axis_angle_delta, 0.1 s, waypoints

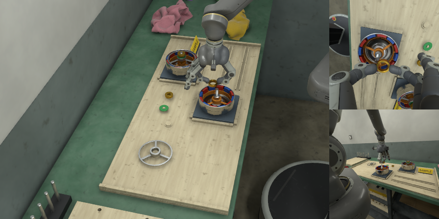R 476 286 140, 2 1 -100, 87 49 2, 27, tips 0 -28 158, 30 94 176, 0 22 161, -30 98 175. Camera -224 1376 1174, 49 -56 -67, -78 -62 -6

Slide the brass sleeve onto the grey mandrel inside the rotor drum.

position: -1.8 0.0 -0.4; rotation: -0.28 0.51 -0.81 1.1; gripper: 1.2; thumb: 0.0 0.7 -0.3; index: 0.0 0.1 0.0; middle: 0.0 -1.0 -0.4; ring: 0.0 -0.4 0.2
